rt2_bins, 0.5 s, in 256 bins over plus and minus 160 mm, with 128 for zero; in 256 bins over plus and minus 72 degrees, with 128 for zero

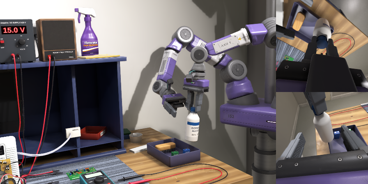R 463 -178 178, 36 86 -36, 92 -38 0, 90. L 491 -106 210, 7 -8 -99, -6 99 -9, 26. Camera 1583 648 494, -70 -69 -16, -70 72 -4

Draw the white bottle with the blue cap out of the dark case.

0 128 128 128 128 128 128 12 128 125 127 135 134 128 255
